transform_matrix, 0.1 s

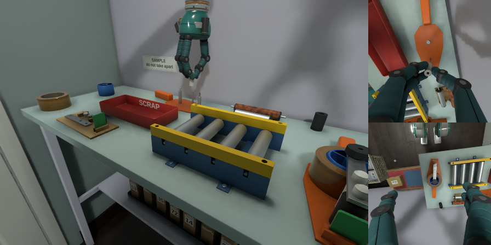R 408 -33 268, 0 0 -100, 0 100 0, 126, tips 0 -75 146, 12 74 147, -12 74 147. L 581 344 107, -3 3 -100, 95 -30 -4, 4, tips 0 11 145, 12 -10 146, -12 -9 147. Base. Camera 165 56 189, 72 55 -42, 61 -79 0
right matrix: -1.000 0.000 -0.004 0.408 0.000 1.000 -0.004 -0.033 0.004 -0.004 -1.000 0.268; gripper: 0.126; thumb: 0.000 -0.075 0.146; index: 0.012 0.074 0.147; middle: -0.012 0.074 0.147
left matrix: 0.297 0.954 -0.034 0.581 0.955 -0.296 0.029 0.344 0.018 -0.041 -0.999 0.107; gripper: 0.004; thumb: 0.000 0.011 0.145; index: 0.012 -0.010 0.146; middle: -0.012 -0.009 0.147
base: 0.000 0.000 0.000

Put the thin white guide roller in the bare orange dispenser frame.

left matrix: 0.303 0.953 -0.034 0.582 0.953 -0.302 0.025 0.340 0.013 -0.040 -0.999 0.098; gripper: 0.000; thumb: 0.000 0.007 0.144; index: 0.012 -0.008 0.146; middle: -0.012 -0.006 0.145
